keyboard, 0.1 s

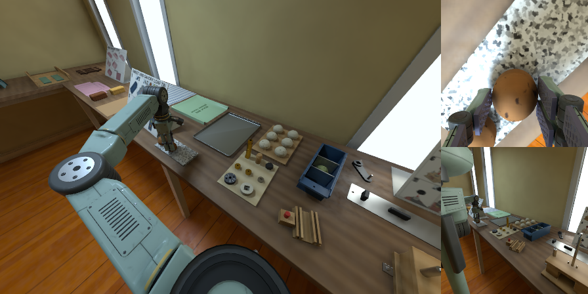R -247 482 547, 0 100 0, 5 0 -100, 46. Base. Camera 534, 0 68 73, 100 0 0

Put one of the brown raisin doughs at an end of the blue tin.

> r6 x2
